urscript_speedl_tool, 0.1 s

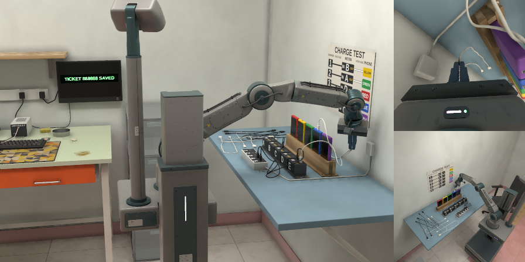R 625 555 1876, 16 91 39, -91 -1 41, 2. Base. Camera 670, 0 25 97, 100 0 0

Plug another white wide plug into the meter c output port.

speedl(in_tool([0.147, -0.127, -0.046, 0.28, -0.10, 0.60]), a=5)
rq_move(247)
set_base([0.000, 0.000, 0.00])
